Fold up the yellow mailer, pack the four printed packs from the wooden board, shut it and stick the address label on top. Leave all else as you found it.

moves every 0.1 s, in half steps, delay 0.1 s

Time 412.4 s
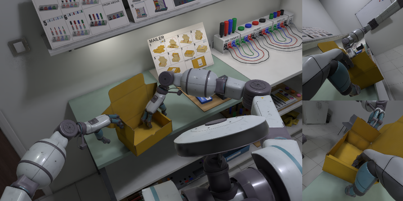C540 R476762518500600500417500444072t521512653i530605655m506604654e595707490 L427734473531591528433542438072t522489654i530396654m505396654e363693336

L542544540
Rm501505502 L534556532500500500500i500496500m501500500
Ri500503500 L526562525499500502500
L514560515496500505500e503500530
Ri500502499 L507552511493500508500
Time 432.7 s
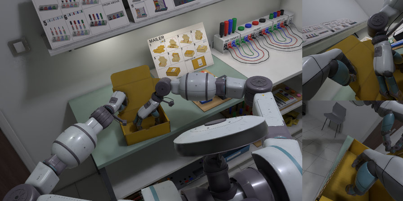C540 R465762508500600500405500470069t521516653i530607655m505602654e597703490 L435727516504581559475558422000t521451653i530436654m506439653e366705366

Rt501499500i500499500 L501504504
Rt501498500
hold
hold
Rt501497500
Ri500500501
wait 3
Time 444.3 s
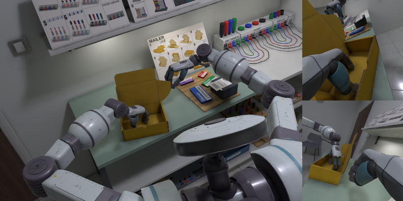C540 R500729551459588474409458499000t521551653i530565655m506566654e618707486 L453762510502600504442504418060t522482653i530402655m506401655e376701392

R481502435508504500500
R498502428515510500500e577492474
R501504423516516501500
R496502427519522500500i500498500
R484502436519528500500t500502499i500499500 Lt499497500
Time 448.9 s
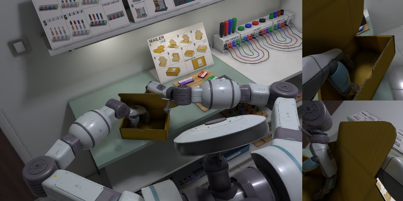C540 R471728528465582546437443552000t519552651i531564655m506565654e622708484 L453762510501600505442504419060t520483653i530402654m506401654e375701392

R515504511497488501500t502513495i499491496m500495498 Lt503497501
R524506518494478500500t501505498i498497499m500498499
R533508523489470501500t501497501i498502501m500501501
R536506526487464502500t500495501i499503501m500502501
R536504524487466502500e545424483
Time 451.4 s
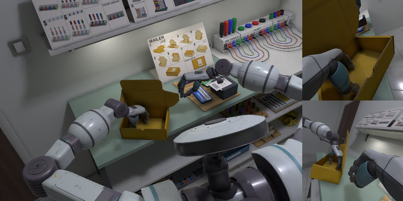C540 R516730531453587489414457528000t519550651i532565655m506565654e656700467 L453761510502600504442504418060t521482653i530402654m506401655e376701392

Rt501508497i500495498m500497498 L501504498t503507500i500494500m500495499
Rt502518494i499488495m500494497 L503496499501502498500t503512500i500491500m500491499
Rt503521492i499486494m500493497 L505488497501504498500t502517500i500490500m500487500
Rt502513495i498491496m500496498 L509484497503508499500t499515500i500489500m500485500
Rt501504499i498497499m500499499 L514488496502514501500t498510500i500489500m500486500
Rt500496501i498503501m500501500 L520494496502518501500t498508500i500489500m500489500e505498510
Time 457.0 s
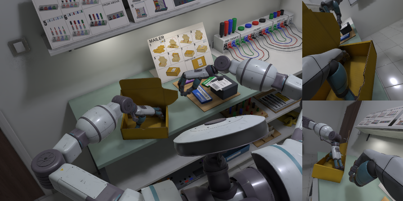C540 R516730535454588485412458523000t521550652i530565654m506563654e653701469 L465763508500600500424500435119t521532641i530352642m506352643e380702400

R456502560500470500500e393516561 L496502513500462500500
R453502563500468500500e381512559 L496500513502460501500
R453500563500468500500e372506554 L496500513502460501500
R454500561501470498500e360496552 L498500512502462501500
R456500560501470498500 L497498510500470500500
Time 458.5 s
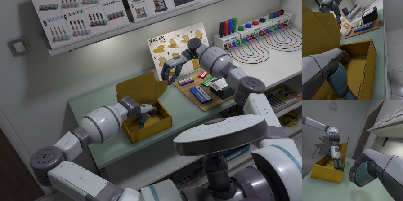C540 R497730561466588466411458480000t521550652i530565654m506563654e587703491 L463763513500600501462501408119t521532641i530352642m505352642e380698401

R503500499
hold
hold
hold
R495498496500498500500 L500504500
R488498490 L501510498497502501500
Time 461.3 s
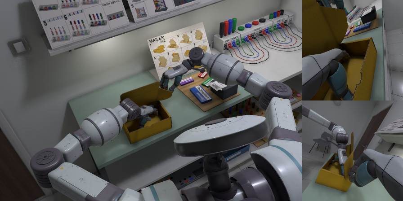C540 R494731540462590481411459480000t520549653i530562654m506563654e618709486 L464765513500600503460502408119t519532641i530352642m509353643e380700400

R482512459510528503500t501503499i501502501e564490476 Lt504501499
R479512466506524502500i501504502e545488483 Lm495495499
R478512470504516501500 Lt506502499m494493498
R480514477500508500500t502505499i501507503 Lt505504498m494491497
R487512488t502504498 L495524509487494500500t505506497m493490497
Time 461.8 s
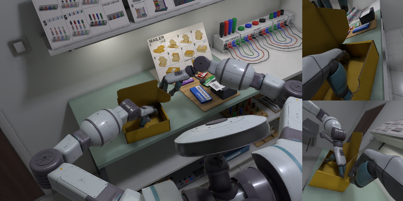C540 R492730533458591499409458497000t519546653i529557652m506563654e633705480 L464765512499600504459503409119t520528642i530352642m510358645e380699399

R487512489497500501500i502507502 Lt506505497m492489496
Rt501504498 Lt506506497m491488496
Ri502508503 Lm491487495
R488512490 Lt506507496m490485495
R493512496498496499500 L496524507t507508496m489484494
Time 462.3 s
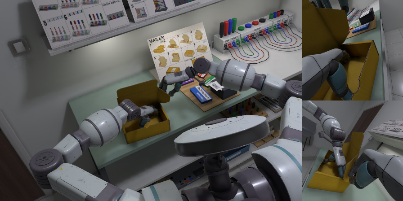C540 R492730533457590500410457499000t519545652i530557651m506563654e634705480 L464765512500600504458503409119t520529642i530352642m509358645e379700399

R497510503496494499500i502508503 Lt507509495m488482493
R507508517494494498500 Lt504506497m495489496
R518506531492492498500 Lt503507496i500501500m498493497
R531502541492492498500t501506498i500501500m500499499 Lt502504498i500503501m499496498
R539498544494494500500t502514496i499492497m501496498e495500503 Lt501501500i499505503m498498500
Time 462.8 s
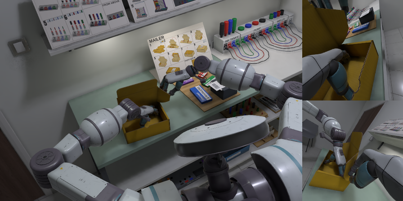C540 R494731536458591496409458497000t519548651i531564654m506563654e632707480 L464765512499600502458502409119t520527644i530353642m507357644e380699400

R549498537t503522491i499486493m501493496e512496495 Lt502498501i499505503
R559496525498502499500t503518493i499489495m501494497e531494487 Lt502497501m497498500
R565496500503508499500t502509497i498495498m500497499e559494472 Li500500499m498498500
R563492474504514501500t501501500i498501501m500499500e585490456 L497524501t501499500i500498499m498498500
R545490445506522502500t500496501i499503501m499501500 Lt501501499i500497498m498497500
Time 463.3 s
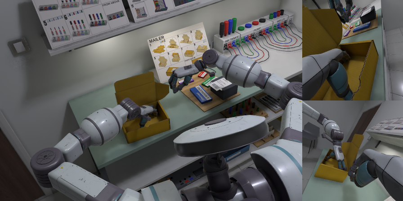C540 R507729542458590493409458498000t520553650i532562653m506562654e638706478 L464765513499600502460501408119t520528643i529358644m508356643e380699401

R522488425508530502500t500496501 Lt501502499i500497499
R490488419510534503500 Lt502503499
R467486427509534505500e548448467 Li500498499
R453488443506528506500t501508498i499495498m501497499e519446487 Lt502504498m498497500
R449488461506524506500t503518494i499488496m501494498
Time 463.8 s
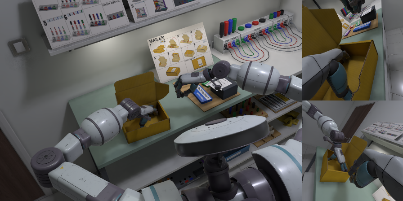C540 R512726527456590509412455515000t520549651i531565654m505563654e657698466 L464765513499600502460501408119t519527643i529354643m507355643e380699401

R448492471506522506500t503522491i499485494m501493497
R443490476506522506500t502515495i499490496m500495498 Li500499500
R431492480507522504500t501507498i498496498m500498499e454536534
R420490487507524504500t500499500i498502500m500501500 Lt502505498
R411494497507524504500t500496501i499503501 Lm499496500
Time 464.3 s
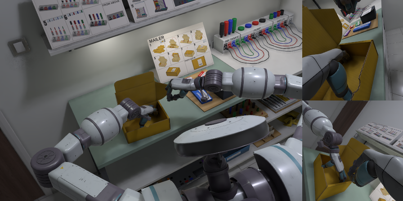C540 R499722517455586524419450530000t520553651i533562654m506562654e653694469 L464765513499600502460501408119t519527643i530353642m507356642e380699401

R403494507507522504500t500497500m500501500
R411498522505518504500
R432500537504514501500t500501500i500499500m500499500e424516535
R457494549502508501500t502511497i499492497m501496499e449500522 Lm498496500
R473490559t503520493i498486494m501493497e466490514
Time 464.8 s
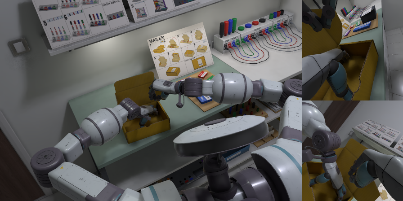C540 R476720519458584535427446542000t520550651i532565655m506563654e632703481 L464765513499600502460501408119t520527643i530352642m508356643e380699401

R480490563t503517494i498488495m501494497e474488511
R480490563t501509497i499494497m500497498e474488511
R479492559t501501499i499499499m500500499e474490511
R482500557t500497500i500501500m499501500e476492509
R487502548t500497500
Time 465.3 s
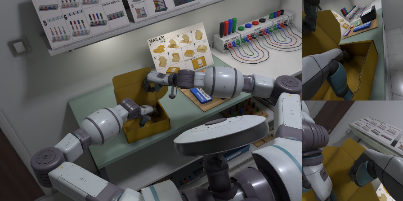C540 R470717533459584536428446543000t520553651i531564654m506563654e624700484 L464765513499600502460501408119t519527643i530352642m507356642e380699401

R491502535
R494504519
R497504510
hold
hold
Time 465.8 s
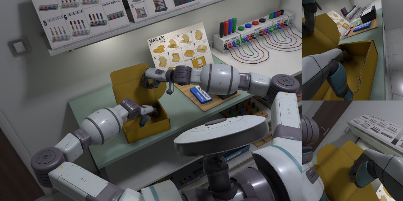C540 R468716540459583536428446543000t520550651i531565654m505563654e621699485 L464765513499600501460501408119t519528643i530352642m507355642e380699401

Rt500500501
hold
R498506506t501506499i499495499m501498500
R498508506t500501500i499499500m501500500
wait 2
Ri500499500
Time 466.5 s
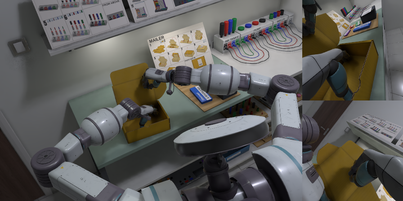C540 R468717540459583536428446543000t520550652i531565655m506563654e621700485 L464765513499600501460501408119t519528643i530352642m507355642e380699401

hold
R496504505
R495504509t500501500i500498499
R493506515500498500500
R489506522500494500500
R485508529500492500500
R487508527i499498500
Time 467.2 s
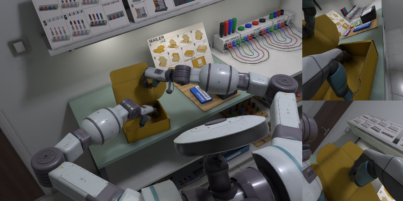C540 R467717543458583536427445541000t520550652i531564654m506562654e620699486 L464765513499600501460501408119t519528643i530352642m507355642e380699401

R491508520498496499500
hold
Ri500498499
hold
hold
R502504494
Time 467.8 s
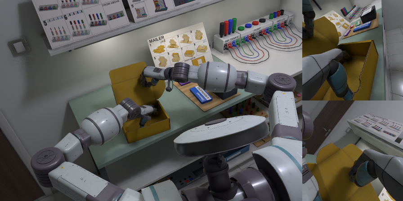C540 R465718545457584534426446539000t520550652i530564655m506562653e618698486 L464765513499600501460501408119t519528643i530352642m507355642e380699401

R505504483
R513504464e523502493
R523504448500498500500t500502500e535502488
R538506441500494500500e550500482
R552514443496490499500
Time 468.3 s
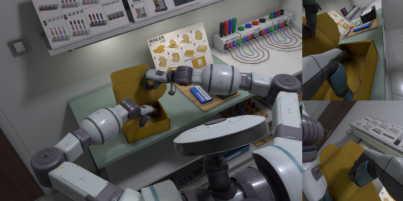C540 R469718536457583534425445538000t520550652i531564655m506563654e622699485 L464765513499600501460501408119t520528643i530352642m507355642e380699401

R570522459495480496500
R581526475491472495500
R582522494491472495500e570470465
R572516504491474495500e555506471
R564514510492474493500e536542480
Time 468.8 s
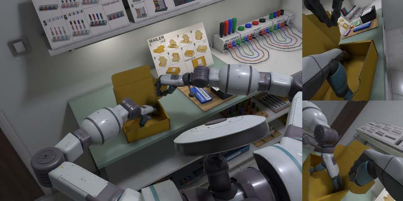C540 R487722528454586523418449526000t520551653i531564655m506563654e641694477 L464765513499600502460501408119t519527643i530352642m507355642e380699401

R565514520490470493500e521568486
R571516533487466494500e507578490
R570518545485462493500
R562516555483460495500
R544516566483462495500
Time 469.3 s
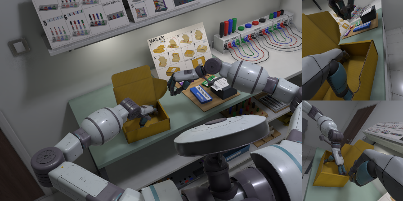C540 R505726533455589503411455506000t520551653i531564655m506563654e646709473 L464765513499600502460501408119t519527643i530352642m507355642e380699401

R529516574481464494500
R506516582481466494500e387500553
R486514586478468495500e358488558
R467512578480474496500e350482551
R455512563485482495500e358478539
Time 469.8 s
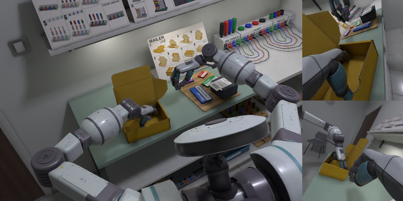C540 R510729548460589478410457488000t519551653i531564655m506563654e623713483 L464765513499600502460501408119t519527643i530352642m507355642e380699401

R457508543491490495500
R465506525495496496500
R479502512
hold
hold
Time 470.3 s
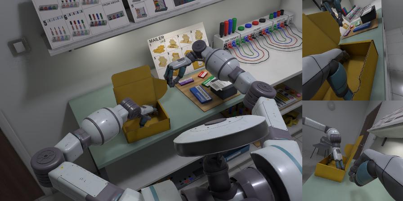C540 R501730557464587467411458484000t520551653i531564655m506563654e599709489 L464765513499600502460501408119t520528643i530352642m507355643e380699401

R499504504500500500500
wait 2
R490506499
R479508493
R468512482
R465512470
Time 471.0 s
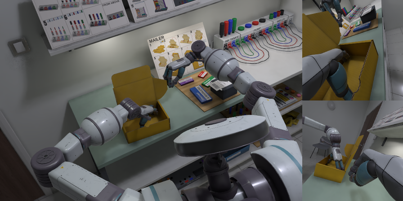C540 R500731556464588467411458484000t520551653i531564655m506563654e599710489 L464765513499600502460501408119t520527643i530352642m507355642e380699401

R475508459502502501500e540512494
R487502450506504502500
R495498442510508503500
R493496441513512504500
R488494446516520503500
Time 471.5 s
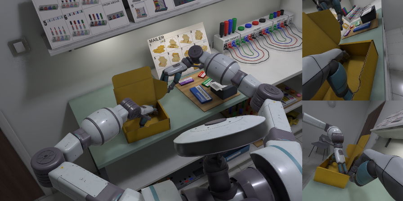C540 R494732547464589471410458484000t519551653i531564655m506563654e609713487 L464765513499600502460501408119t520527643i530352642m507355643e380699401

R481490452516528503500e583490476
R477490459514534502500
R479492468514534502500
R482496478510528503500
R485496487506520502500
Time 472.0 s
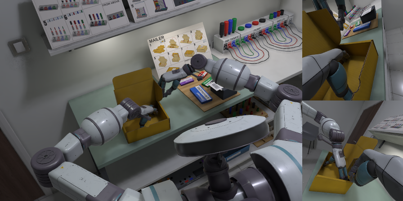C540 R490730535459591494409459501000t519550653i531564655m506563654e628711482 L464765513499600502460501408119t520527643i530352642m507355643e380699401

R489498494
R492498498502502501500
hold
R497502503
hold
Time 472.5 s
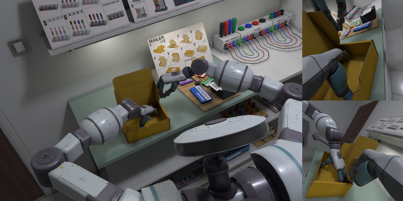C540 R488729533458591500410458508000t519550653i531564655m506562654e632709480 L464765513499600502460501408119t519527643i530352642m507355643e380699401

R493504502502502501500
R488502498504506501500
R479502493506514502500e509474499
R468500490510524501500e511456499
R460500487511528504500e504450501
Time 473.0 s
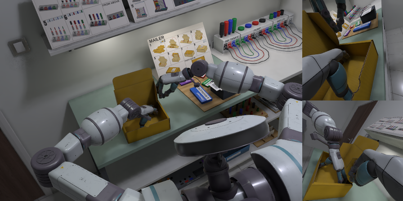C540 R487729532457590502410457510000t519550653i531564655m506562654e633707480 L464765513499600502460501408119t519528643i530352642m507355643e380699401

R459500489513528504500e497456503
R462500494511528506500
R463502497511528506500
R460502502511526506500t501502500e472546510
R458504508513528506500e461578511
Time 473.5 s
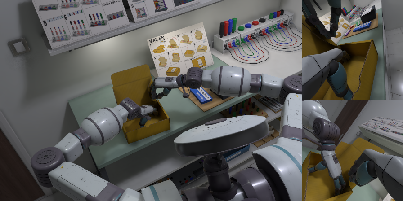C540 R478728530456587522418451529000t519550653i531564655m506563654e633699481 L464765513499600502460501408119t519527643i530352642m507355642e380699401

R453506517512528508500e450584512
R455504524512526508500i499498499
R462504526509518505500
R475504526505510504500
R487504521
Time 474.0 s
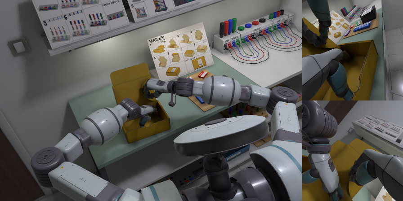C540 R468728533457582538428444540000t520550653i530564654m506563654e622715483 L464765513499600501460501408119t520527643i530352642m507355642e380699401

R493504515502502501500
Rt500502499
hold
hold
hold
hold
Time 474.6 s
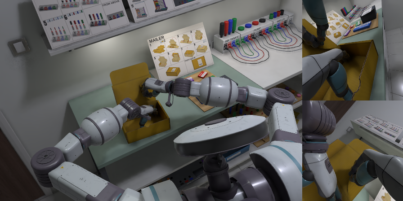C540 R466728536458581541429443541000t519550653i530564654m506563654e620717484 L464765513499600501460501408119t520527643i530352642m507355642e380699401

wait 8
R503504499
R505504491
R511504478496498499500
R518504470495496496500
R530502459492494491500e536472492
R542500448489494488500e543458490
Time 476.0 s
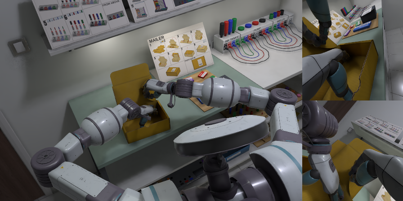C540 R469728532458582539428444541000t519550653i530564654m506563654e623717483 L464765513499600501460501408119t520527643i530352642m507355642e380699401

R553496439485494487500e550450487
R560496435482496484500
R563496434480504483500
R562498436478512483500
R558502441478522485500 L498518499
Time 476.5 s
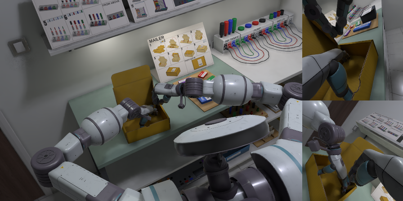C540 R482727516466590528422457545000t519551653i530564654m506563654e635707479 L464765513499600501460501408119t520527643i530352642m507355642e380699401

R555504450480530485500e516472495 L498510499
R554506456481534486500e507472498 L498500499
R551506459481536486500e504474501 L498492499
R549504463480536485500 L498488499494494500500
R546502468480536485500i500498500 L499486502496490501500
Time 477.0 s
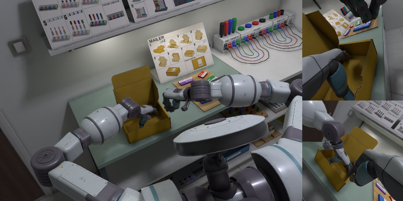C540 R497728502482597519432474569000t519551653i530564654m506563654e639702477 L463765513499600500460499408119t521530642i530352642m506352643e380699401

R543502476481536486500 L501492503498488499500
R539504483481536486500 L501498503500488500500
R533504487483534488500i500498499 L499502502500490500500
R526502489485528489500e482480509 L499500502499492502500
R519502491488520490500e485484508
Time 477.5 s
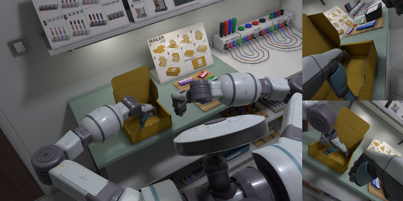C540 R508730496495600507453491588000t519550653i530564655m506563654e637698479 L463763513500600498468498405119t521532641i530352642m506352643e381698402

R514502494492514493500e488486505 L503500499500498500500
L500502500
hold
hold
hold
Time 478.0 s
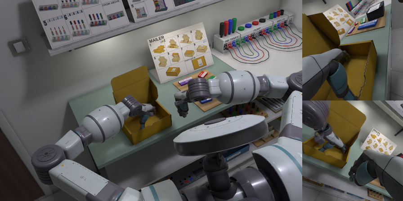C540 R512730494500600500465500594000t519550653i530564655m506563654e635695480 L463763513499600498471498404119t521532641i530352642m506352643e381697402

hold
hold
R501498498
hold
R501498498
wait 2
Lt500499500i500502501m500501501
L500498500t500495503i500505504m500505504
L499496497500502500500t500492505i500508506m500508506
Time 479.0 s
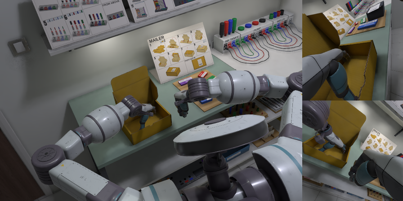C540 R512729494500600500465500594000t519550653i530564655m506563654e635695480 L463763513499600498471498404119t521532641i530353642m506352643e381697402

L499492497503504499500t500489507i500510507m500510507
L497488497503504499500i500511507m500511507
L497482497503504499500i500511506m500511506e497486495
L497472497t500497502i500511505m500511504
L495464496500502500500t500495503i500512503m500511502
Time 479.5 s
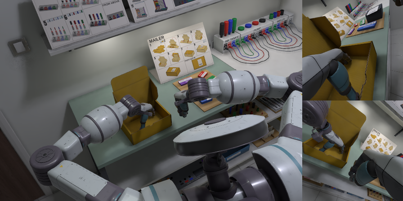C540 R512730494500600500465500594000t519550653i530564655m506563654e635695480 L463760513500600500468499405119t521520649i529367652m506367653e380696401

L495456494500498500500t500492503i500511501m500511500
L496446492500496500500t500490503i500510500m500511500
Ri500498499 L497440491500492500500t500489502i501508500m500511500
L495436490500488500500t500492501i501509500m500510500e497464491
L491436481500484500500t500491501i500510500m500511500
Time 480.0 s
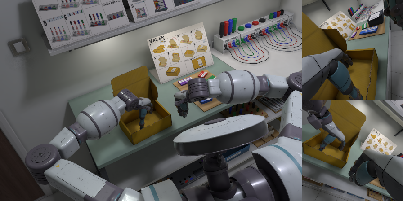C540 R512730494500600500465500594000t519550653i530564655m506563654e635695480 L462748511500600500470500405103t521508653i530385655m506385655e379691399

L487438467500482500500t500491500i500510500m500511500
L479448447498482499500t500490500i500510500m500511500
L471454432499482502500t500490500i500504500m500505500
L461464417499484502500t500490500i500504500m500503500e467484425
L454470406502484501500t500490500e466488409
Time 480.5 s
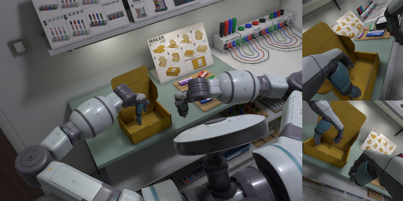C540 R512730494500600500465500594000t519551653i530564654m506563654e635695480 L457734501500600500485500401073t521493654i530399655m506400655e375685390

L441474406503482499500t500498500i500503500m500502500e463496396
L432476409506482500500t501489499i500511499m500505499e465504384
L420482416510482501500t500499500i500501500m499500500e468514377
L413482422512482502500t500499500i500499500m500499500e474518370
L410482428511478499500t500501500i500495500e482518371
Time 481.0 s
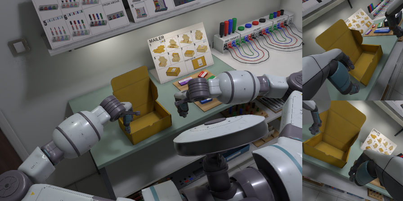C540 R512730494500600500465500594000t519551653i530564654m506563654e635695480 L442727479499600506500506400055t522481653i530407655m506404654e366685362

L409480429510476501500e488518377
L408478431508474502500e496518386
L412478434506472502500
L420480441504472501500
L434482450502476501500
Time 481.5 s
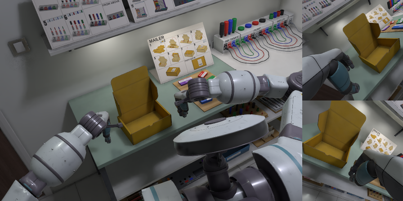C540 R512730494500600500465500594000t519551653i530564654m506563654e635695480 L419722461497599515522516404059t522482653i530402655m506402655e364690331

L453486464499482502500
L469492478499488502500
L484496491
hold
hold
